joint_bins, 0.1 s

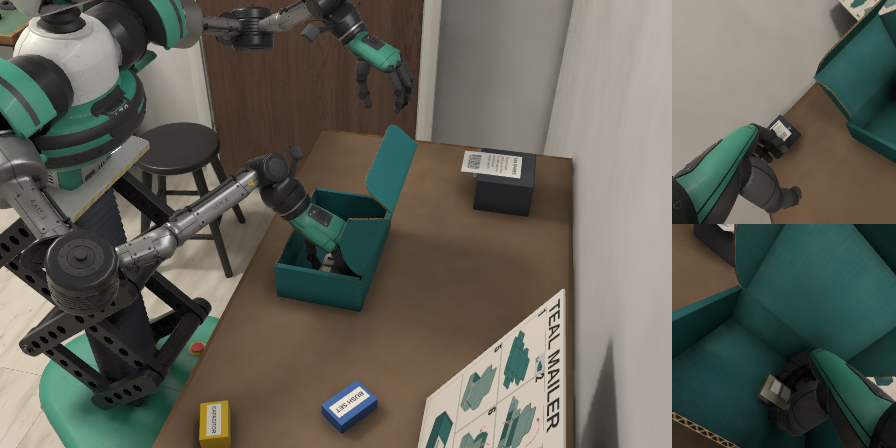R joints 70 32 -76 104 33 -79 66, 537 -35 21, 0 -1 -100, 100 7 0, 41, tips 15 19 124, 21 75 126, 4 75 125, -13 76 122, -27 78 110. L joints 44 58 -19 117 55 -79 25, 539 270 186, 13 -3 -99, -98 17 -14, 50, tips 15 -14 125, 21 -80 125, 4 -80 125, -13 -80 122, -27 -82 109. Torso joints 227. Base. Camera 870 -901 861, -27 73 -63, 94 33 -2

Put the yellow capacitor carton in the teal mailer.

130 128 130 129 130 125 127 108 128 128 128 128 128 128 128 128 128 128 128 128 128 128 128 128 128 128 128 128 128 128 134 128 128 128 128 128 128 128 128 128 128 128 128 128 128 128 128 128 128 128
